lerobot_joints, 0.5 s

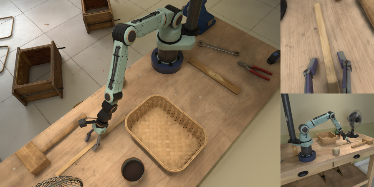R joints 41 66 15 83 16 -10 1, 463 -338 21, 47 -46 -76, -71 -71 -1, 44. Camera 752 -95 854, -54 -4 -84, -2 100 -4
{"j1.pos": 41.4, "j2.pos": 65.9, "j3.pos": 14.9, "j4.pos": 82.8, "j5.pos": 16.5, "j6.pos": -9.9, "j7.pos": 1.3, "grip.pos": 48}

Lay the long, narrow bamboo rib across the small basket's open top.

{"j1.pos": 41.4, "j2.pos": 66.2, "j3.pos": 14.8, "j4.pos": 82.8, "j5.pos": 16.4, "j6.pos": -10.2, "j7.pos": 1.3, "grip.pos": 5}
